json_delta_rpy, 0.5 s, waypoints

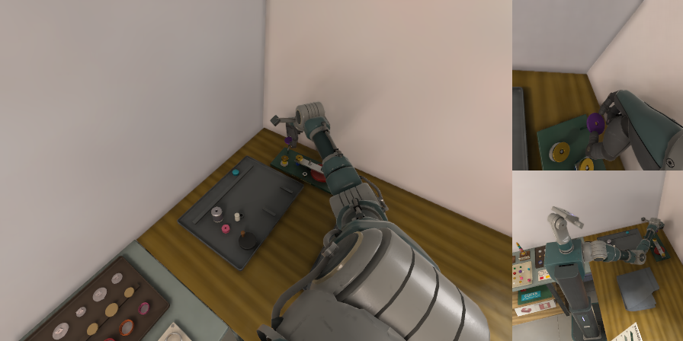R 496 -651 83, 1 -1 -100, 78 -62 1, 22, tips 17 21 107, 17 71 108, 6 45 63, -10 43 56, -22 42 51. Base. Head -46 48. Camera 108 -63 683, 47 -48 -75, -72 -70 0

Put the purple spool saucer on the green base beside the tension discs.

{"arm": {"position": {"x": 1.5, "y": -1.1, "z": -15.0}, "rotation": {"roll": 0.3, "pitch": 0.4, "yaw": 0.0}, "grip": 0.07, "thumb": {"thumb_x": -0.2, "thumb_y": 11.9, "thumb_z": -4.0}, "index": {"index_x": 2.0, "index_y": -13.0, "index_z": -5.1}, "middle": {"middle_x": 0.0, "middle_y": 0.0, "middle_z": -0.1}, "ring": {"ring_x": -0.1, "ring_y": 0.3, "ring_z": -0.2}, "little": {"little_x": 0.4, "little_y": 0.0, "little_z": 0.0}}, "base": {"forward": -0.1, "left": 0.0, "turn_left": 0.0}}
